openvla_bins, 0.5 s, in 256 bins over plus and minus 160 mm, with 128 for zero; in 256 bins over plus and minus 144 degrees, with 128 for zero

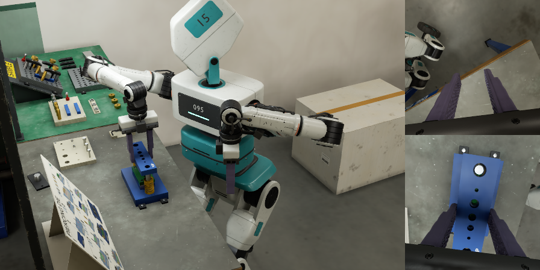R -218 77 1874, 2 86 51, 93 -20 31, 56. L 88 158 1657, 2 86 50, -2 50 -86, 44. Base. Camera 1994, -2 -86 -51

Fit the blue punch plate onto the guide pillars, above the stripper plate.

128 132 131 128 128 128 92 128 128 128 128 128 128 88 128 128 128
